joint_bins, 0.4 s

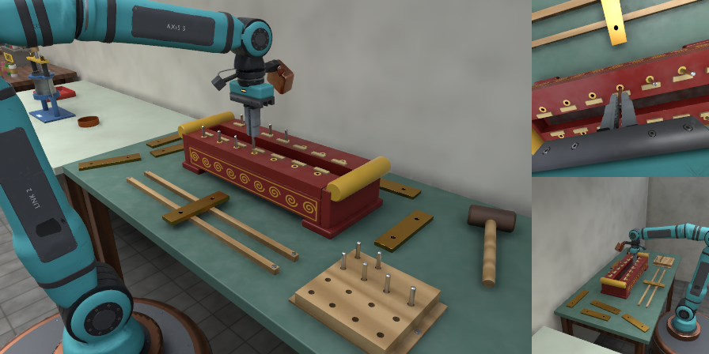R joints 4 -14 116 0 78 -7, 511 -27 933, 0 0 -100, -6 100 0, 7. Camera -94 -809 1280, 57 70 -43, 76 -65 -3

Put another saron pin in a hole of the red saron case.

128 129 133 128 123 128 0
